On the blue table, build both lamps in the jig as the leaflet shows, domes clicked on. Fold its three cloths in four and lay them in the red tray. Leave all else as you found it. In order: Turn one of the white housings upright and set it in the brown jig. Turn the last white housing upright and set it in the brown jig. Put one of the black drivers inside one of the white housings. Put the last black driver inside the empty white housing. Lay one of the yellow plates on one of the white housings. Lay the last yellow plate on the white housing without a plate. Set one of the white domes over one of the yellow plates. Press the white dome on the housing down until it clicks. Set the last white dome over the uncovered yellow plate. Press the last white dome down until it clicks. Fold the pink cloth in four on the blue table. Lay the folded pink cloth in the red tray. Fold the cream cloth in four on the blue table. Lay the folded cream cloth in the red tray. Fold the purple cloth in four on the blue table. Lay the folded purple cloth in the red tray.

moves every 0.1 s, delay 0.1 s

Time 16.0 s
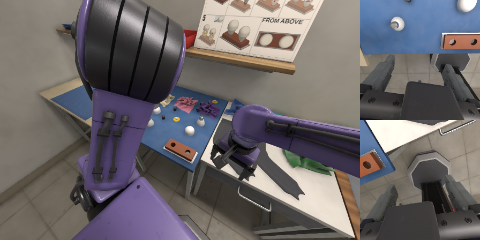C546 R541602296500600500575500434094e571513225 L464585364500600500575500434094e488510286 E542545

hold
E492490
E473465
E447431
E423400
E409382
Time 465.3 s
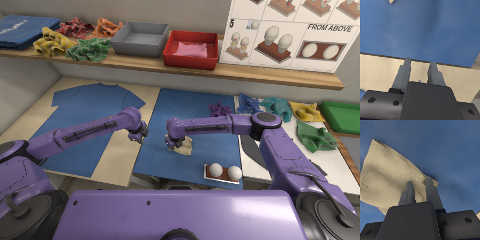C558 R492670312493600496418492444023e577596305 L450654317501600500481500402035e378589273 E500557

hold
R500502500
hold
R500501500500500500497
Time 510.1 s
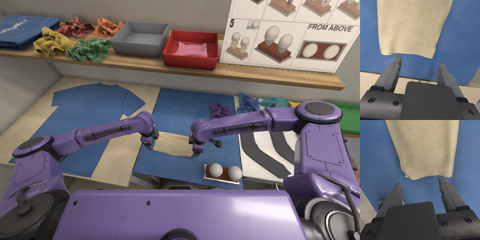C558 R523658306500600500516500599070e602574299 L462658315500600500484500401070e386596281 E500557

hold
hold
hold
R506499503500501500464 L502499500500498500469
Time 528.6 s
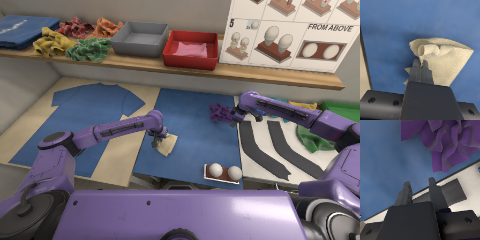C558 R582659346500600500552500586034e622573279 L472666323501600500598499481003e396601288 E500557

L507478498e503492507
L506483499
L503490499
hold
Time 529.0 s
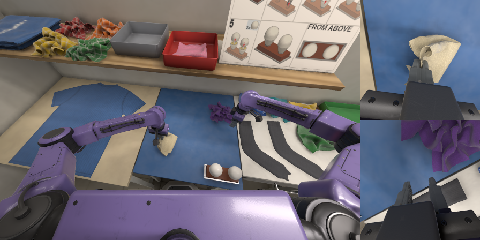C558 R582659346500600500552500586034e622573279 L474660323500600500598500481003e397599290 E500557

L500499500
hold
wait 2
L501495499500501500500
L502488498500502500500
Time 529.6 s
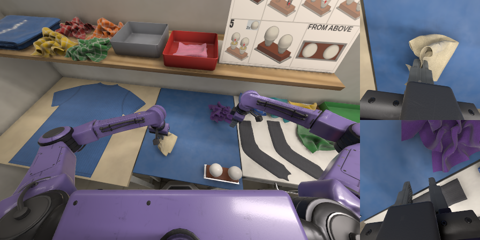C558 R582659346500600500552500586034e622573279 L474659323500600499598500481003e397598290 E500557

L504477498500504500500
L505470497500505500500e500488506
L505462497500506500500e501484508
L505457496500507500500e501481508
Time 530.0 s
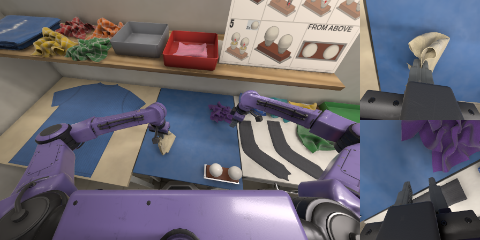C558 R582659346500600500552500586034e622573279 L475651322500600500597500476003e397594292 E500557

L504454497501509501500e502476510
L502455497501511501500e502474509
L500456497501513502500e501475508
L498456498501514502500e500475506
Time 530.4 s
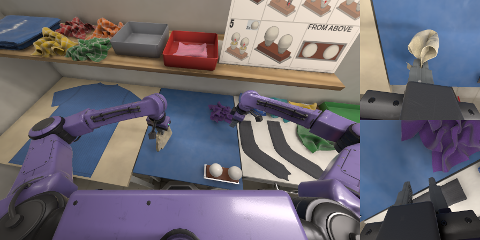C558 R582659346500600500552500586034e622573279 L477637321499600501595501467003e397588295 E500557

L496457498501515503500e500476505
L495457499501516503500e500476504
L494457499502516503500
L495457499502516503500
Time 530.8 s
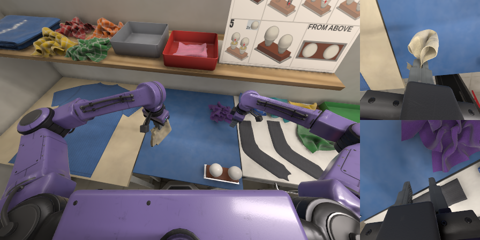C558 R582659346500600500552500586034e622573279 L476622320497600503587504451003e397579297 E500557

L495458498502516503500
L495458498501517503500e499474500
L495458499501517502500e499478499
L495457499502516502500e500476498
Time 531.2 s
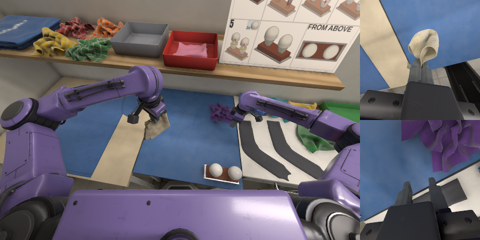C558 R582659346500600500552500586034e622573279 L473605320494600506574509433003e397568297 E500557

L495457500502516503500e501474498
L495457499503516503500e502473497
L496458501503516503500e502475497
L496459502505515503500e501472494
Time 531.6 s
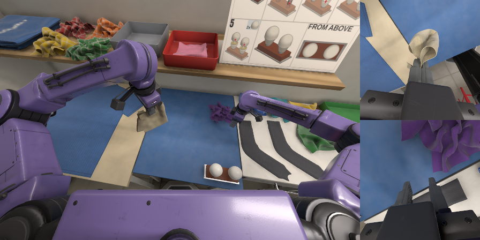C558 R582659346500600500552500586034e622573279 L472590319493599511559512420003e397558296 E500557

L497460504506515503500e502471493
L498461504507514503500e501470491
L499461505508514503500e502472491
L500461506509514503500e503474491
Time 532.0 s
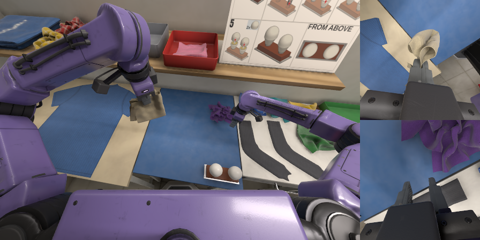C558 R582659346500600500552500586034e622573279 L471576321492598519543520412003e398548293 E500557

L500461508509514503500e502476490
L500462508509514503500e503479491
L500462508509513503500e502478489
L501462507510513503500
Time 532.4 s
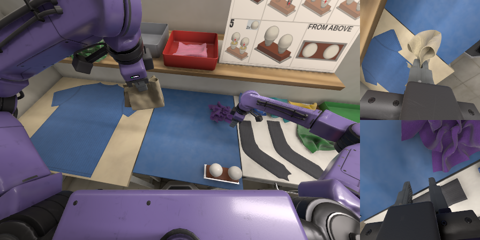C558 R582659346500600500552500586034e622573279 L471562323493595530527531409003e399540290 E500557

L502461508510513503500
L504461509511513502500e505485494
L508462512511512502500
L512464514512511502500
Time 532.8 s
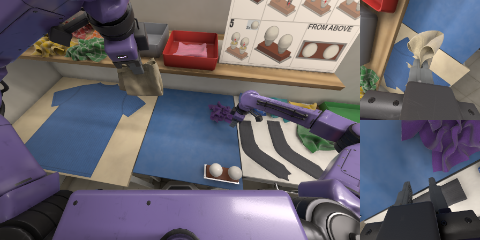C558 R582659346500600500552500586034e622573279 L471550326495591541513541410003e400536288 E500557

L518465517513510501500
L522466520513508501500e519492507
L524469521513507500500e521493508
L523472520512506500500e521496509
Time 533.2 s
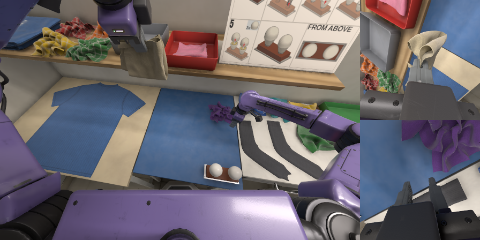C558 R582659346500600500552500586034e622573279 L477537331499584554501554416003e405532289 E500557

L519478516510505500500
L514485511508503500500
L508492506
hold
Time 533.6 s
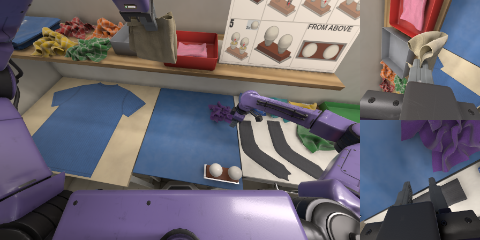C558 R582659346500600500551500586034e622573279 L484529338503576564496564424003e412531292 E500557

hold
hold
hold
hold
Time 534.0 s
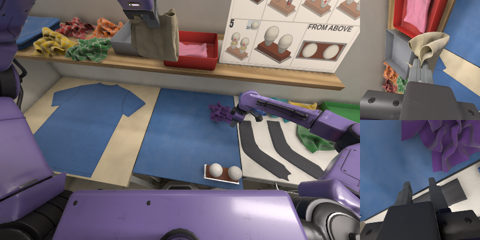C558 R582659346500600500552500586034e622573279 L485528338503576565496565424003e413531292 E500557

hold
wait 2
L503499503501501500500
L506499506502501500500
L511498511504502499500
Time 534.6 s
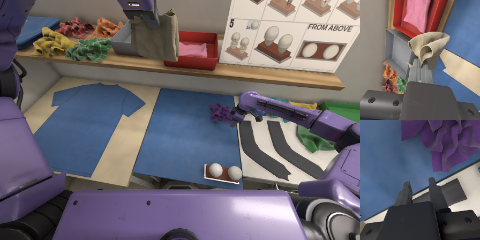C558 R582659346500600500552500586034e622573279 L485528339503575566496566425003e413531293 E500557

L515498514505502499500
L519497518506503499500
L521497520507503500500e520511514
L523496521508503499500e523514516
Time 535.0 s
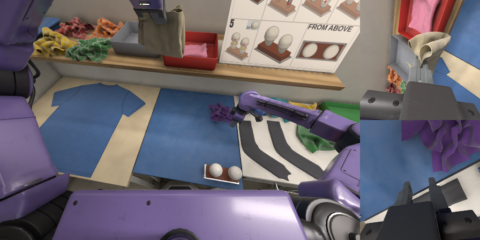C558 R582659346500600500552500586034e622573279 L490527343505572569495569428003e417533295 E500557

L524496522508503499500
L523497522508503499500
L521498523507503499500
L518500524507502499500
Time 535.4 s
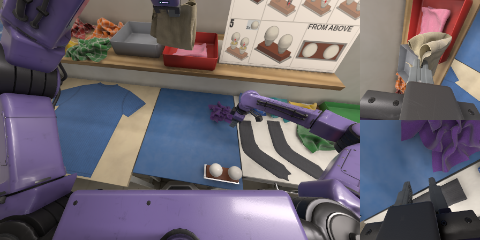C558 R582659346500600500552500586034e622573279 L499526352509565575493576435003e426538301 E500557

L516501526506501499500e518513509
L515503527505501500500e518513508
L516503527504501500500e519511507
L515503527504501500500e518510506
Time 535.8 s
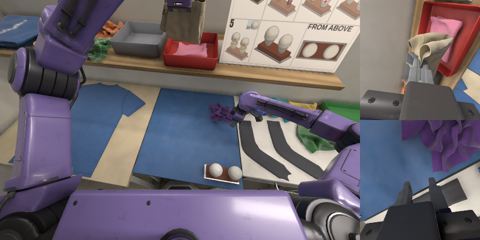C558 R582659346500600500551500586034e622573279 L504526360510561579492579439003e431541304 E500557

L515502526504501499500
L515503526504501499500
L514503526504501499500
L513505527504501499500
